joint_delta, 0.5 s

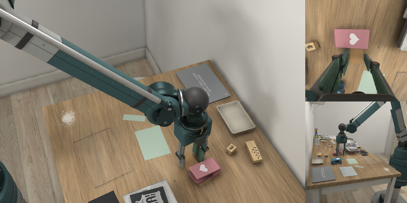R joints 13 28 136 0 90 68, 769 -177 797, 0 0 -100, -99 -16 0, 58. Torso joints 20. Camera 405 -849 1952, 22 63 -75, 93 -36 -3

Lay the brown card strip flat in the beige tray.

R500510513500501500492
